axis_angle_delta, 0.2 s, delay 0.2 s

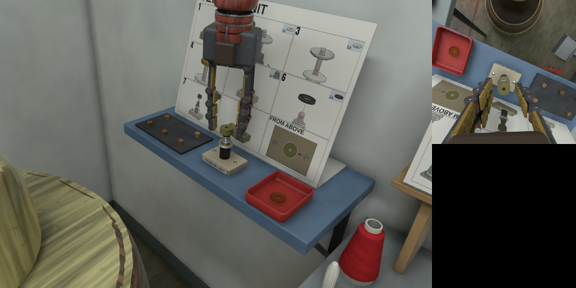R 513 -7 95, 1 0 -100, -21 98 0, 44. Base. Camera -24 -294 409, 74 43 -51, 52 -85 5

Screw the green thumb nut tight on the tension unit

position: 0.0 0.0 3.6; rotation: -0.07 -0.94 0.34 10.6
base: 0.0 0.0 0.0
